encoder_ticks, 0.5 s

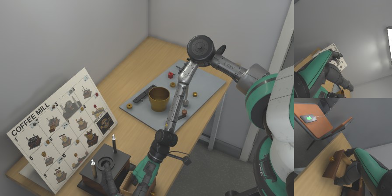R joints -65 137 40 116 36 -20 40, 472 -107 39, 27 -13 -95, 42 91 0, 84, tips 15 -2 124, 24 97 125, 7 97 125, -10 41 61, -21 40 55. L joints 27 23 -5 121 79 -51 71, 499 56 396, -4 -98 17, -99 6 12, 96, tips 15 12 123, 21 -106 124, 4 -106 125, -13 -107 122, -28 -104 102. Torso joints 251. Base. Camera 448 534 1096, 1 -73 -69, -100 -1 0
1306,3604,2504,3363,2457,1820,2501,84,15,-2,124,24,97,125,7,97,125,-10,41,61,-21,40,55,2354,2305,1990,3419,2949,1473,2855,96,15,12,123,21,-106,124,4,-106,125,-13,-107,122,-28,-104,102,251,0,0,2048

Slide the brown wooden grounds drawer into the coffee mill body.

1323,3609,2522,3377,2481,1779,2529,69,17,29,124,23,80,126,7,84,125,-10,42,58,-21,41,52,2354,2305,1990,3420,2949,1473,2855,96,15,12,123,21,-106,124,4,-106,125,-13,-107,122,-28,-104,102,251,0,0,2048
